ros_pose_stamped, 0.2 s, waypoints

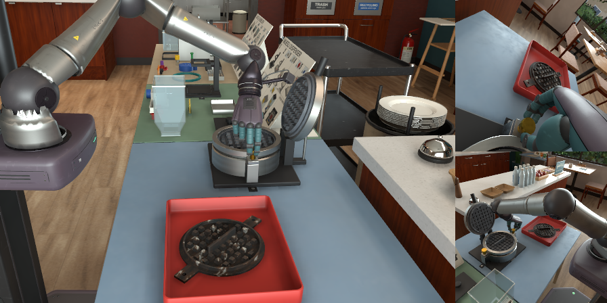R 557 127 111, 1 1 -100, -8 -100 -1, 20, tips 13 29 124, 24 65 125, 6 64 124, -10 42 56, -22 41 51. Base. Camera 468 -865 581, 2 90 -44, 100 -1 2
pose: {position: {x: 0.5573, y: 0.1274, z: 0.1108}, orientation: {x: -0.999, y: 0.040, z: -0.003, w: 0.004}}
gripper: {position: 0.0201}
thumb: {thumb_x: 0.0135, thumb_y: 0.0294, thumb_z: 0.1241}
index: {index_x: 0.0236, index_y: 0.0646, index_z: 0.1253}
middle: {middle_x: 0.0062, middle_y: 0.0643, middle_z: 0.1244}
ring: {ring_x: -0.0103, ring_y: 0.0424, ring_z: 0.0560}
little: {little_x: -0.0219, little_y: 0.0414, little_z: 0.0507}
base: {forward: 0.0000, left: 0.0000, turn_left: 0.000}

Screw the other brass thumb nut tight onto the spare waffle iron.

pose: {position: {x: 0.5573, y: 0.1294, z: 0.1089}, orientation: {x: -0.977, y: 0.213, z: 0.006, w: 0.003}}
gripper: {position: 0.0062}
thumb: {thumb_x: 0.0145, thumb_y: 0.0314, thumb_z: 0.1241}
index: {index_x: 0.0236, index_y: 0.0636, index_z: 0.1253}
middle: {middle_x: 0.0062, middle_y: 0.0633, middle_z: 0.1244}
ring: {ring_x: -0.0106, ring_y: 0.0425, ring_z: 0.0557}
little: {little_x: -0.0215, little_y: 0.0414, little_z: 0.0507}
base: {forward: 0.0002, left: -0.0001, turn_left: 0.000}
